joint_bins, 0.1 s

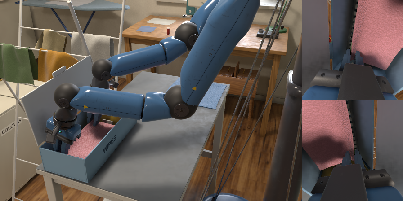R joints -41 43 39 -11 -70 -46, 580 172 55, 28 0 -96, 96 0 28, 16. L joints 20 17 82 5 -84 -109, 578 372 55, 28 0 -96, -96 -1 -28, 16. Torso joints 745. Base. Camera -4 1001 679, 34 -81 -48, -92 -38 -1

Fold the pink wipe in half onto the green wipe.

129 129 128 128 127 127 43 128 130 128 128 126 128 37 128 128 128 128
